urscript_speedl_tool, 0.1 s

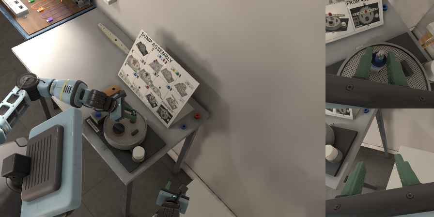R 199 1234 406, 25 64 72, 95 -1 -32, 52. L 15 1302 771, 77 63 7, 8 1 -100, 25. Base. Camera 2271, 10 84 53, 99 -12 0

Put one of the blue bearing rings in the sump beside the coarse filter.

speedl(in_tool([0.000, 0.000, 0.000, 0.00, 0.00, 0.00]), a=5) # right
rq_move(135) # right
speedl(in_tool([0.000, 0.000, 0.000, 0.00, 0.00, 0.00]), a=5) # left
rq_move(160) # left
set_base([0.000, 0.000, 0.00])
